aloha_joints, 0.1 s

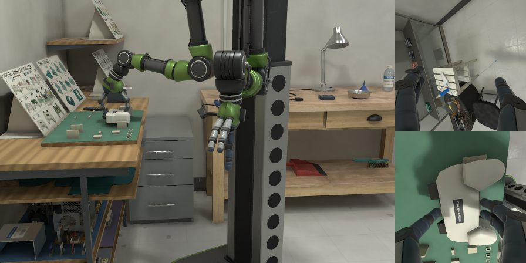R joints 50 -17 117 16 -65 154, 312 -458 73, -2 1 -100, -89 45 2, 72, tips 0 -45 144, 12 45 146, -12 45 146. L joints 43 -13 123 -1 -114 -1, 346 470 131, 43 40 -81, -60 -54 -59, 126, tips 0 75 145, 12 -74 147, -12 -74 147. Torso joints 751. Base. Camera 912 1348 474, -47 -84 -26, -87 49 -1
[0.752, -0.220, 2.148, -0.011, -1.995, -0.020, 1.00, 0.000, 0.075, 0.145, 0.012, -0.074, 0.147, -0.012, -0.074, 0.147, 0.879, -0.297, 2.049, 0.283, -1.130, 2.689, 0.57, 0.000, -0.045, 0.144, 0.012, 0.045, 0.146, -0.012, 0.045, 0.146, 0.751, 0.000, 0.000, 0.000]

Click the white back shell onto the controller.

[0.752, -0.220, 2.147, -0.011, -1.995, -0.020, 1.00, 0.000, 0.075, 0.145, 0.012, -0.074, 0.147, -0.012, -0.074, 0.147, 0.878, -0.298, 2.048, 0.283, -1.129, 2.690, 0.60, 0.000, -0.048, 0.145, 0.012, 0.047, 0.146, -0.012, 0.047, 0.146, 0.751, 0.000, 0.000, 0.000]
